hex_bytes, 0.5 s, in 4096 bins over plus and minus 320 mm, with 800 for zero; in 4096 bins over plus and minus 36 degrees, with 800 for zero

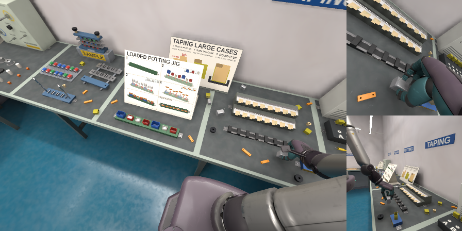R 503 674 231, 0 100 0, 46 0 89, 9, tips 15 31 124, 15 67 125, 7 43 69, -10 40 62, -21 40 56. Base. Head 20 57. Camera 742, 0 84 55, 100 0 0

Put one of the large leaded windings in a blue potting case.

AB977577980D7B17AAFFF8008008008008008008008008007FA8067FA800800800800800800800800
